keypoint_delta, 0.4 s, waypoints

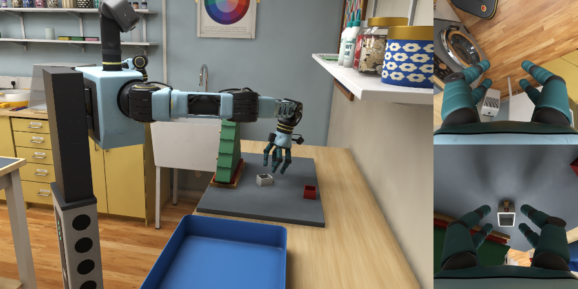R 226 456 1209, -21 97 -7, 33 0 -94, 47, tips 18 -32 131, 19 32 131, -19 32 131, -19 -32 131. L -349 336 1633, -1 100 0, -77 0 64, 50, tips 19 33 131, 19 -33 131, -19 -33 131, -19 33 131. Base. Camera 1417, 1 30 95, 100 -2 0

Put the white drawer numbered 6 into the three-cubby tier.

R502542498499499506499499497t500500500i500500500m500500500r500500500 L500500500503500497496500503t500500500i500500500m500500500r500500500 B500500500
